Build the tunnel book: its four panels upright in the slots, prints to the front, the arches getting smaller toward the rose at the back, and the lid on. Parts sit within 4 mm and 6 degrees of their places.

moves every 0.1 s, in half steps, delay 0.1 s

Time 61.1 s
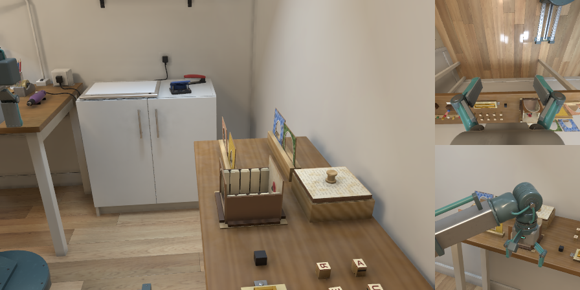C525 R413551382500600500490500599096e396502399

hold
B504500500
B514500500
B527500500
B540500499
B551500499
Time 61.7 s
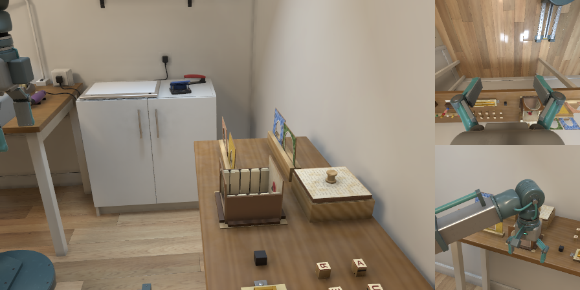C525 R420551383500600500490500599096e401502399

B558499499
B562499500
B564500500
B562500499
B556500499
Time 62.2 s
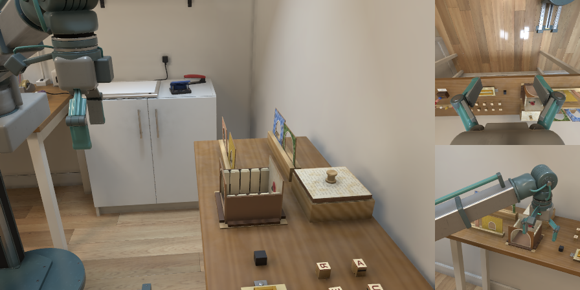C525 R452551385500600500490500599096e432502402

B548500499
B537500500
B525500500
B511500500
hold
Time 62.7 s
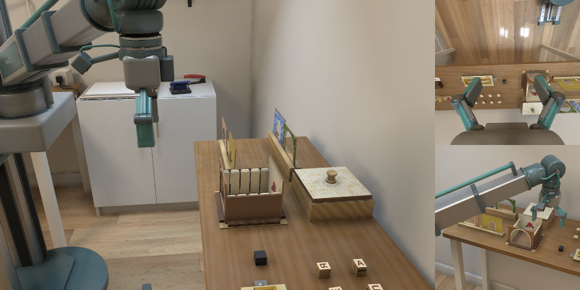C525 R473552387500600500490500600096e455502404

hold
R510502524500488500460 B501500500
R523508548500478500460
R534512577500464500460
R536512591500458500500
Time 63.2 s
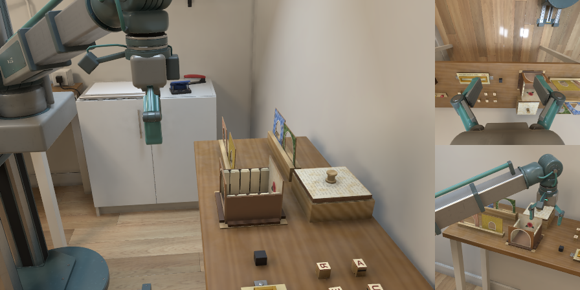C525 R475552392500600500483500598095e457503407

R540514599500454500460
R542518601500452500460
R542520601500452500461
R542520601502452500500
R542520601502452500500
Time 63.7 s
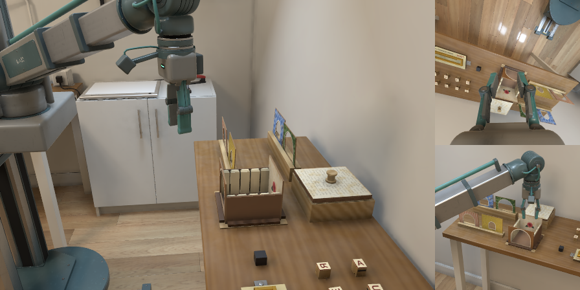C525 R483556413500600499450500587031e464506425

R542522601502452500500
R542524601500452498500
R542526599500452498500
R540528599500452500500
R540530599500452500500
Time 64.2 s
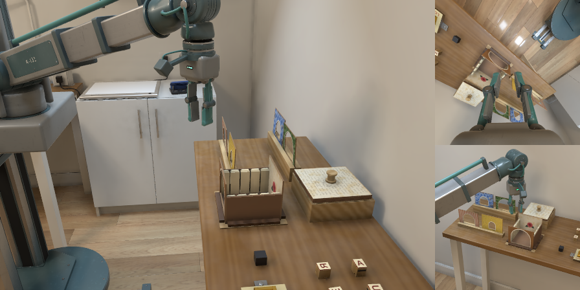C525 R492561434500600500423500564028e471510444

R540534599502452500500
R540536597502452500500
R540540595502452500500
R540544593500452500500
R538550591500452498500
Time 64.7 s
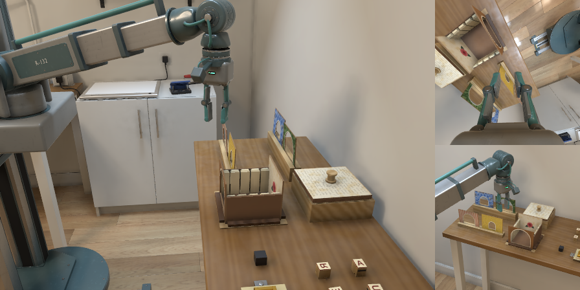C525 R501568455499600500406500533028e478516462

R536556587500452498500
R532566581502452498500
R531576573502454500500
R523586556500462500500
R515590538500474500500
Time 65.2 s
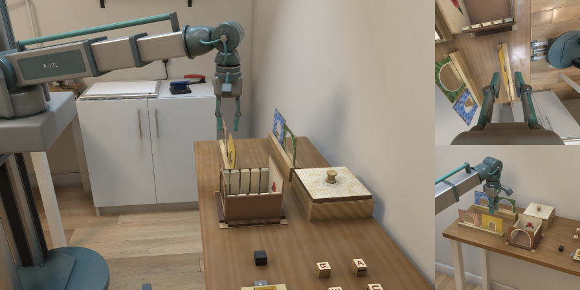C525 R508582472500600500400500498028e484527477

R508580520
R504560508
R500534502
R500516500
hold
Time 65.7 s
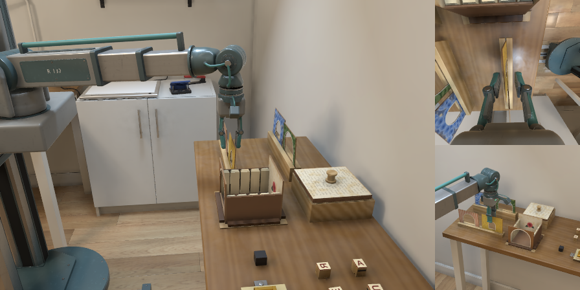C525 R510596476500600500400500490028e486540482

hold
hold
R502498500
R502498500500500500472
R502498500
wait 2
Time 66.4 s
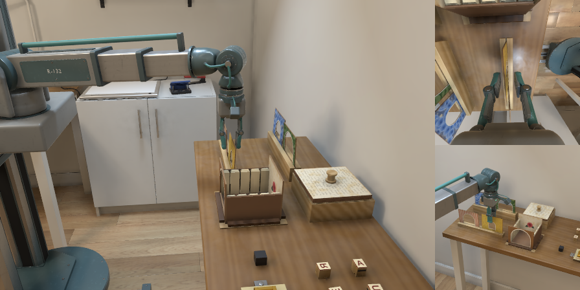C525 R510596476500600500400500490023e486541482

hold
hold
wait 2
R500496500
R500476500
R500452498
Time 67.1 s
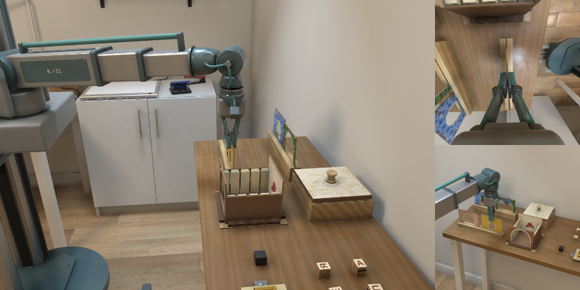C525 R510595476500600500400500490001e486541482

R504418490
R510396478
R521390452
R534402427
R544426401
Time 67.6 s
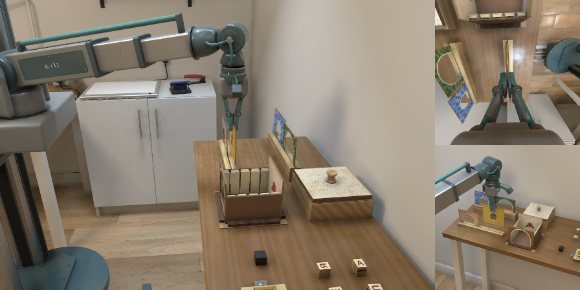C525 R511579473500600500400500490001e488526479

R552452387
R554476379
R555494375
R552512379
R548524391
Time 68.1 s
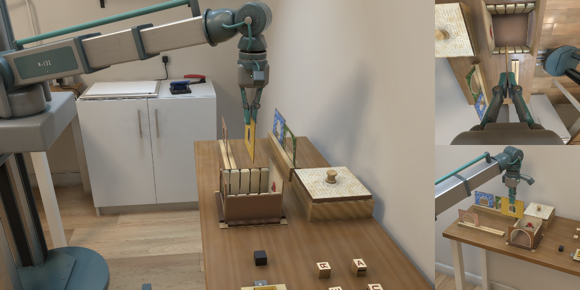C525 R522569449500600500400500490001e499517458

R536532423
R521534452
R508526480
R502514492
hold
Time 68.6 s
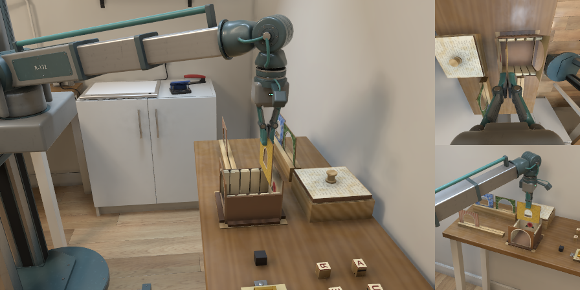C525 R529575434500600500400500490001e506522444

hold
hold
R500508502
R500514502
R502520502
R502522500
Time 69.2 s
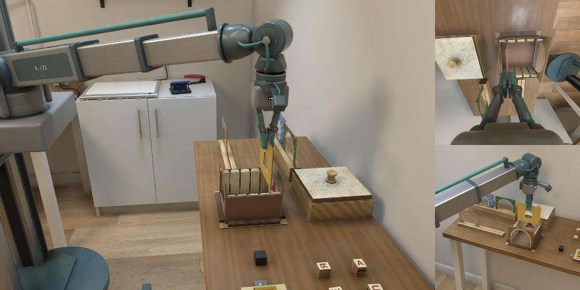C525 R529576434500600500400500490001e506523443

R500524500
R500526500
R500532500
R500540500
R500548500
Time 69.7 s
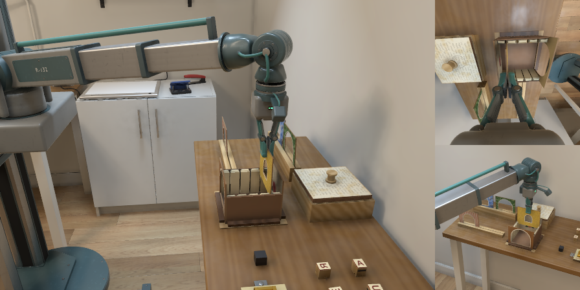C525 R529582434500600500400500490001e507528444

R500552500
R500550500
R500544500
R500536500
R498528500
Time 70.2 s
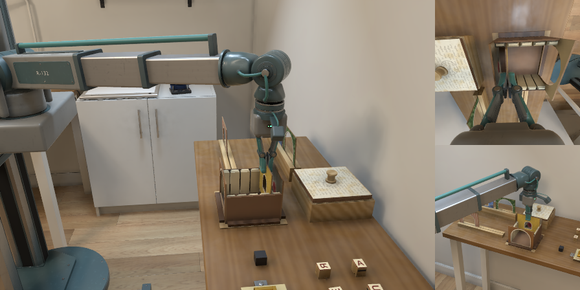C525 R529592434500600500400500490001e506537444

hold
R500506500
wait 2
R500502500500500500510
R500502500500500500504
R500486500
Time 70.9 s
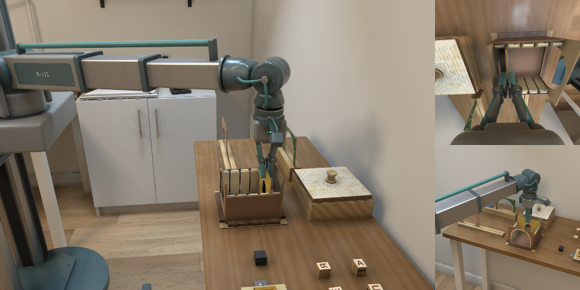C525 R529595434500600500400500490001e506540444

R500460500
R500424504
R502394510
R507384532
R517392564
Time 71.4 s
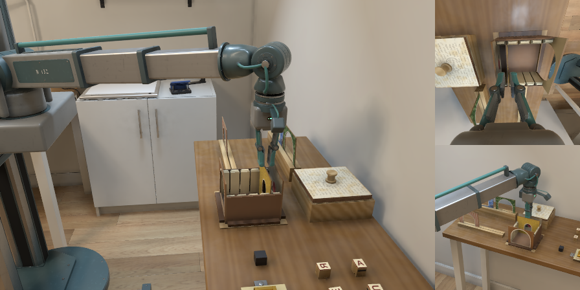C525 R529585434500600500400500490010e506531444

R524412597500500500518
R530434617
R531454629
R533468635
R533478637
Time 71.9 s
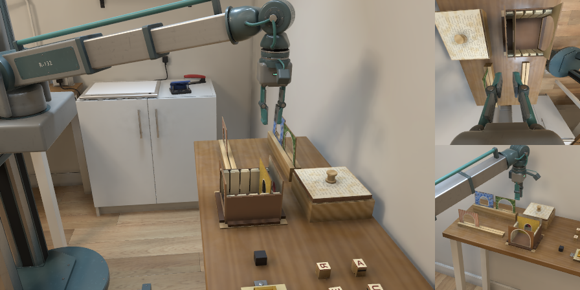C525 R534567453500600500400500490026e511515461

R533488639
R533496639
R533506639
R533516637
R533528635
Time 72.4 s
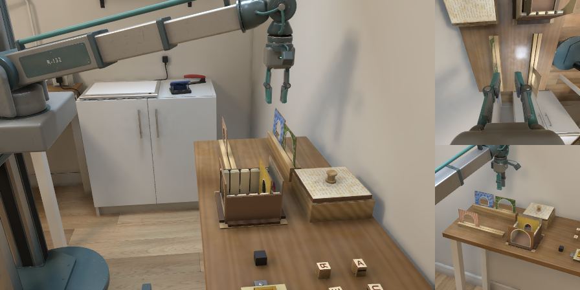C525 R541564483500600499400500490028e517513487

R531546629
R530564621
R524582599
R517598568
R509596538
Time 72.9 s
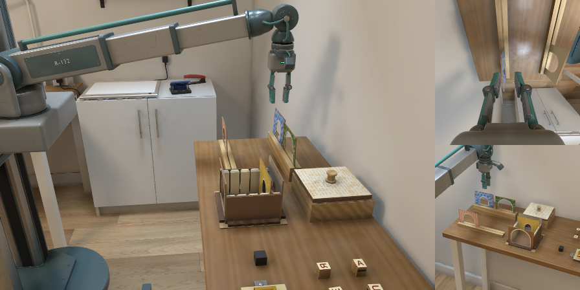C525 R548574509500600499400500490028e523522510

R504580516
R502550506
R500526502
hold
hold
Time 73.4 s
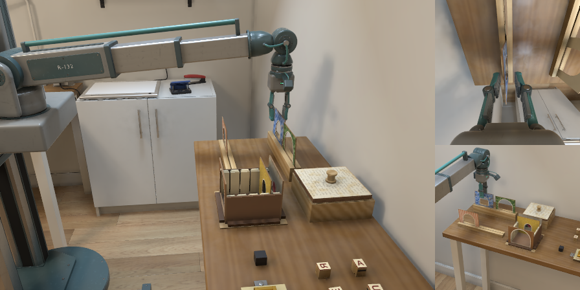C525 R549589514500600500400500490028e524535514

hold
R500500500500500500472
hold
hold
hold
hold
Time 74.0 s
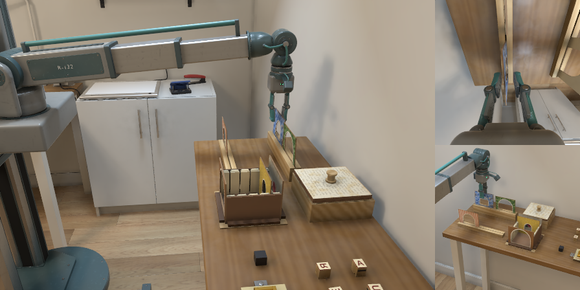C525 R549590514500600500400500490020e524535514

hold
hold
hold
R500496500
R500478500
R498454498
